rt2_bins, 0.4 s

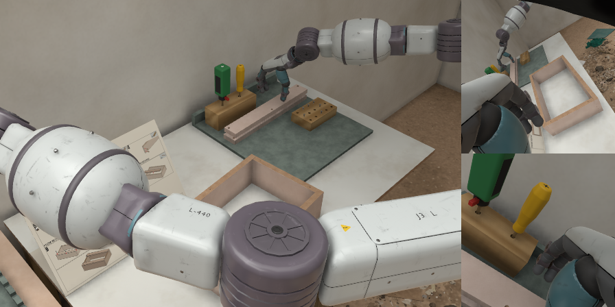R 861 -491 102, -1 0 -100, 98 -22 -1, 68, tips 21 14 153, 34 102 154, 9 102 154. L 749 474 406, 0 0 -100, 8 100 0, 51, tips 21 -22 153, 30 -93 155, 6 -93 155. Base. Camera 189 902 1078, 40 -66 -63, -85 -52 0

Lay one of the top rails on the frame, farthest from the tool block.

0 129 129 101 128 125 128 109 128 128 128 128 128 128 128 128 128 128 128 128 128 128 128 146 128 128 128 128 128 128 128 128 128 128 128 128
